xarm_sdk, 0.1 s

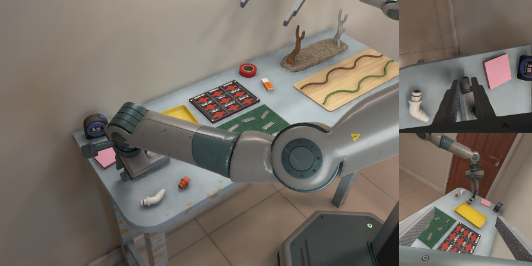R 428 -373 1074, 48 79 -39, 88 -46 15, 128. L 783 55 842, 24 -31 -92, 57 -72 39, 25. Camera 561 657 1573, 4 -72 -70, -100 -6 1
right.set_servo_cartesian([427.5, -373.2, 1074.4, 158.2, -65.4, 82.4])
right.set_gripper_position(850)
left.set_servo_cartesian([782.8, 55.3, 841.8, 157.0, 0.4, 38.4])
left.set_gripper_position(166)

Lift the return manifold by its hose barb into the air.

right.set_servo_cartesian([427.2, -372.8, 1074.6, 158.1, -65.4, 82.5])
left.set_servo_cartesian([785.5, 48.6, 825.4, 157.0, 0.1, 38.5])
